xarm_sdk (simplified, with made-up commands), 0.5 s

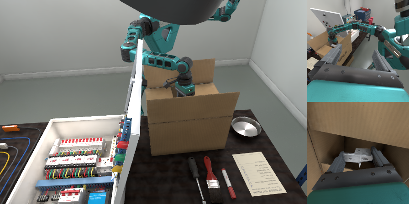R 553 -412 217, 11 -6 -99, -92 38 -13, 77. L 382 88 590, -29 -90 -32, -92 35 -16, 94. Camera 976 -1035 837, -56 55 -62, 73 68 -6
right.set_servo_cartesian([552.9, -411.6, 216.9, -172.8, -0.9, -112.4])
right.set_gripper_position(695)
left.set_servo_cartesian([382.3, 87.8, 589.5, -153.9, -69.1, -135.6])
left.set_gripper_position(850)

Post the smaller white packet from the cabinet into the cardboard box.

right.set_servo_cartesian([556.3, -413.8, 183.2, -173.0, -0.8, -112.5])
right.set_gripper_position(848)
left.set_servo_cartesian([382.4, 88.1, 589.5, -153.8, -69.1, -135.7])
